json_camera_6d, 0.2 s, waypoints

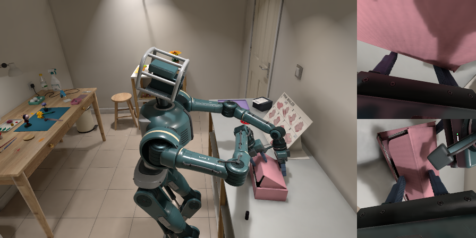R 423 223 1195, 54 77 35, 83 -41 -38, 51. L 558 273 1232, 21 96 21, 22 -26 94, 80. Base. Camera 935, -5 -87 -49
{"right": {"position": [0.423, 0.223, 1.195], "rotation": [0.148, -0.494, 0.857, 0.828, -0.413, -0.380], "gripper": 0.051}, "left": {"position": [0.558, 0.273, 1.232], "rotation": [-0.954, 0.148, 0.261, 0.218, -0.257, 0.942], "gripper": 0.080}, "base": [0.000, 0.000, 0.000]}

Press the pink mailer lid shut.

{"right": {"position": [0.429, 0.227, 1.196], "rotation": [0.148, -0.492, 0.858, 0.785, -0.470, -0.404], "gripper": 0.047}, "left": {"position": [0.557, 0.274, 1.232], "rotation": [-0.955, 0.151, 0.256, 0.212, -0.257, 0.943], "gripper": 0.080}, "base": [0.000, 0.000, 0.000]}
